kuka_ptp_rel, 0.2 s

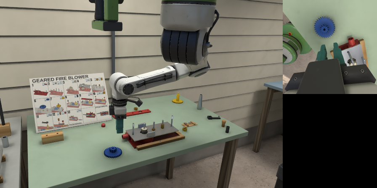R joints 55 73 -122 134 55 -80 14, 670 47 117, 0 0 -100, 96 -29 0, 22. Torso joints 564. Base. Camera -158 402 609, 82 -46 -33, -48 -88 4

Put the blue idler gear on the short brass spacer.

PTP_REL {A1 -2.65, A2 -4.24, A3 -2.06, A4 -3.17, A5 -3.74, A6 -0.14, A7 3.96}
GRIP(51.6)
